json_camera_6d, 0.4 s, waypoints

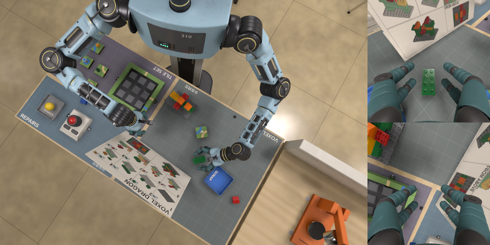R -199 9 981, 12 17 98, -15 98 -15, 46, tips 19 -31 131, 19 31 131, -19 31 131, -19 -31 131. L 80 186 1037, -74 28 61, -24 -96 15, 55, tips 19 35 131, 19 -35 131, -19 -34 131, -19 35 131. Base. Camera 1115, -1 -15 -99
{"right": {"position": [-0.199, 0.009, 0.981], "rotation": [0.980, 0.131, -0.146, -0.153, 0.977, -0.149], "gripper": 0.046, "thumb": [0.019, -0.031, 0.131], "index": [0.019, 0.031, 0.131], "middle": [-0.019, 0.031, 0.131], "ring": [-0.019, -0.031, 0.131]}, "left": {"position": [0.080, 0.186, 1.037], "rotation": [-0.629, 0.037, -0.776, -0.239, -0.960, 0.147], "gripper": 0.055, "thumb": [0.019, 0.035, 0.131], "index": [0.019, -0.035, 0.131], "middle": [-0.019, -0.034, 0.131], "ring": [-0.019, 0.035, 0.131]}, "base": [0.000, 0.000, 0.000]}

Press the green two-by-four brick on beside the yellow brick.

{"right": {"position": [-0.241, 0.025, 0.967], "rotation": [0.998, 0.064, -0.014, -0.066, 0.987, -0.147], "gripper": 0.046, "thumb": [0.019, -0.031, 0.131], "index": [0.019, 0.031, 0.131], "middle": [-0.019, 0.031, 0.131], "ring": [-0.019, -0.031, 0.131]}, "left": {"position": [0.080, 0.186, 1.038], "rotation": [-0.630, 0.038, -0.776, -0.240, -0.960, 0.147], "gripper": 0.058, "thumb": [0.019, 0.037, 0.130], "index": [0.019, -0.037, 0.132], "middle": [-0.019, -0.036, 0.131], "ring": [-0.019, 0.037, 0.132]}, "base": [0.000, 0.000, 0.000]}
